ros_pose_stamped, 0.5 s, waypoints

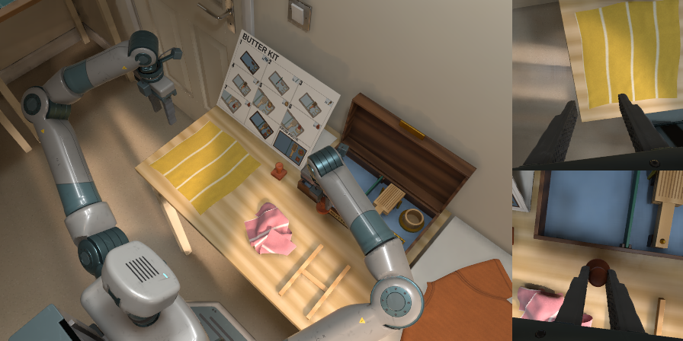R 608 -76 133, 17 0 -99, 0 -100 0, 24. L 456 438 231, 0 0 -100, 0 -100 0, 60. Base. Camera 74 -357 1259, 36 38 -85, 70 -71 -2
right_pose: {position: {x: 0.6076, y: -0.0764, z: 0.1326}, orientation: {x: -0.997, y: 0.000, z: -0.083, w: 0.002}}
right_gripper: {position: 0.0242}
left_pose: {position: {x: 0.4561, y: 0.4375, z: 0.2306}, orientation: {x: 1.000, y: 0.001, z: 0.000, w: 0.002}}
left_gripper: {position: 0.0599}
base: {forward: 0.0000, left: 0.0000, turn_left: 0.000}

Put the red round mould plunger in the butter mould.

right_pose: {position: {x: 0.7582, y: -0.2408, z: 0.1318}, orientation: {x: -0.996, y: 0.001, z: -0.087, w: 0.000}}
right_gripper: {position: 0.0000}
left_pose: {position: {x: 0.4563, y: 0.4375, z: 0.2304}, orientation: {x: 1.000, y: 0.001, z: -0.001, w: 0.002}}
base: {forward: 0.0001, left: -0.0001, turn_left: 0.000}
